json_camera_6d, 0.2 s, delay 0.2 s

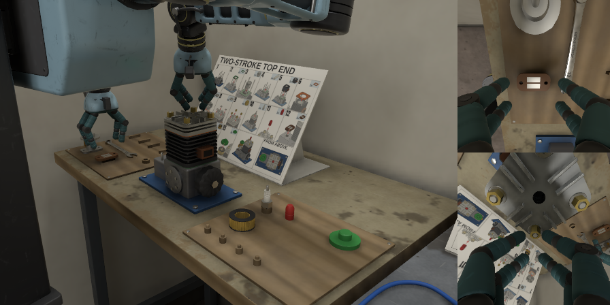R -79 -122 961, 0 79 61, -100 0 -1, 20, tips 18 -18 130, 19 18 131, -19 14 131, -19 -14 131. L -340 -36 1122, 0 94 34, 76 -22 61, 64, tips 18 40 131, 19 -40 131, -19 -40 131, -19 40 131. Base. Camera 412, 0 -94 -34
{"right": {"position": [-0.079, -0.122, 0.961], "rotation": [0.005, 0.614, -0.789, -1.000, 0.001, -0.006], "gripper": 0.020, "thumb": [0.018, -0.018, 0.130], "index": [0.019, 0.018, 0.131], "middle": [-0.019, 0.014, 0.131], "ring": [-0.019, -0.014, 0.131]}, "left": {"position": [-0.340, -0.036, 1.122], "rotation": [-0.649, -0.257, 0.716, 0.761, -0.224, 0.609], "gripper": 0.064, "thumb": [0.018, 0.040, 0.131], "index": [0.019, -0.040, 0.131], "middle": [-0.019, -0.040, 0.131], "ring": [-0.019, 0.040, 0.131]}, "base": [0.000, 0.000, 0.000]}

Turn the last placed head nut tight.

{"right": {"position": [-0.093, -0.120, 0.954], "rotation": [0.800, 0.464, -0.381, -0.542, 0.287, -0.790], "gripper": 0.019, "thumb": [0.018, -0.018, 0.131], "index": [0.019, 0.017, 0.130], "middle": [-0.019, 0.017, 0.131], "ring": [-0.019, -0.017, 0.131]}, "left": {"position": [-0.340, -0.036, 1.122], "rotation": [-0.649, -0.257, 0.716, 0.761, -0.224, 0.609], "gripper": 0.064, "thumb": [0.018, 0.040, 0.131], "index": [0.019, -0.040, 0.131], "middle": [-0.019, -0.040, 0.131], "ring": [-0.019, 0.040, 0.131]}, "base": [0.000, 0.000, 0.000]}
